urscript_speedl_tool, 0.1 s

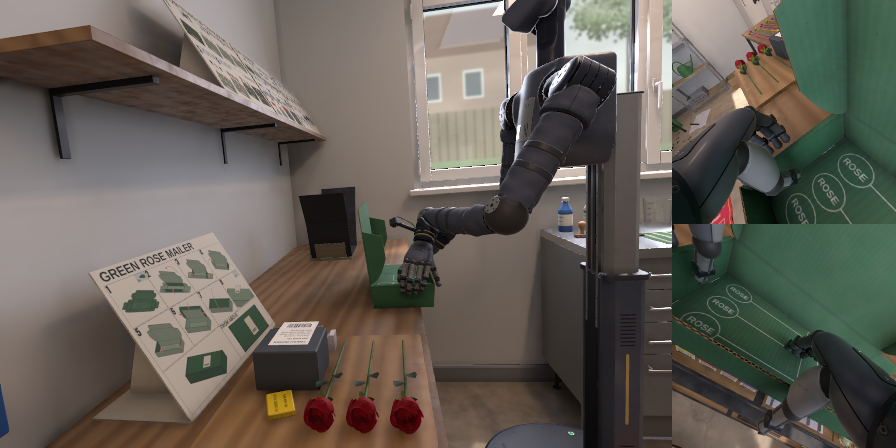R 246 378 1266, -5 100 -8, -99 -4 12, 96, tips 15 -12 123, 21 106 124, 4 107 125, -12 107 121, -28 105 102. L 175 333 1088, -24 97 -3, 34 11 93, 37, tips 15 -20 124, 21 -72 125, 4 -71 125, -12 -67 121, -27 -71 109. Base. Camera 393, -1 13 99, 100 8 0

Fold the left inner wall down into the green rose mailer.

speedl(in_tool([0.000, 0.000, 0.000, 0.00, 0.00, 0.00]), a=5) # right
rq_move(1) # right
set_thumb([0.000, 0.000, 0.000]) # right
set_index([0.000, 0.000, 0.000]) # right
set_middle([0.000, -0.010, -0.001]) # right
set_ring([0.000, 0.000, 0.000]) # right
set_little([0.000, 0.000, 0.000]) # right
speedl(in_tool([0.035, 0.034, -0.086, -0.22, -0.08, -0.08]), a=5) # left
rq_move(173) # left
set_thumb([0.000, 0.000, 0.000]) # left
set_index([0.000, 0.000, 0.000]) # left
set_middle([0.000, 0.000, 0.000]) # left
set_ring([0.000, 0.000, 0.000]) # left
set_little([0.000, 0.000, 0.000]) # left
set_base([0.000, 0.000, 0.00])
